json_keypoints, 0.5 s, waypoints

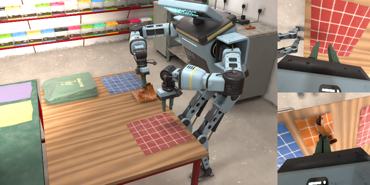R 443 -61 875, 0 26 -97, -3 96 26, 2. L 456 295 910, 0 0 -100, 100 -1 0, 29. Base. Camera 1020 1328 1693, -31 -81 -50, -93 37 -2
{"right": {"points": [442.2, -92.0, 990.9, 442.8, -71.3, 872.2, 442.2, -49.8, 878.0]}, "left": {"points": [455.9, 294.3, 1029.7, 480.2, 294.5, 909.6, 430.9, 295.1, 909.8]}, "base": [0.0, 0.0, 0.000]}

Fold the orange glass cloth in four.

{"right": {"points": [442.9, -115.4, 980.1, 443.6, -85.5, 863.5, 443.1, -66.6, 870.0]}, "left": {"points": [455.8, 293.9, 1029.7, 480.0, 294.2, 909.7, 430.8, 294.8, 909.8]}, "base": [-0.1, 0.0, 0.000]}
